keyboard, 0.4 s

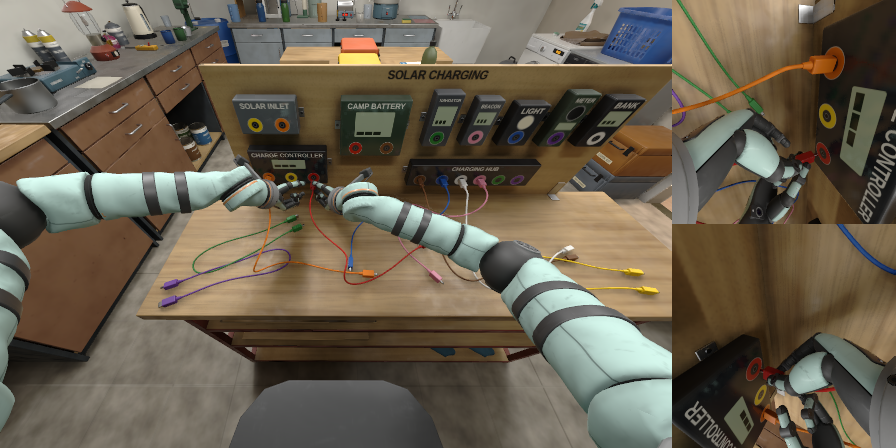R -60 411 482, -69 -8 72, 1 99 11, 0, tips 17 32 105, 13 49 106, 5 38 52. L -93 405 463, 70 13 70, 18 -98 1, 13, tips 13 -21 104, 13 -57 105, 5 -36 62. Base. Head 0 42. Camera 504, 0 76 65, 100 0 0

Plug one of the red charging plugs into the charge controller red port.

R> r1 w11 thumb -1 0 -1
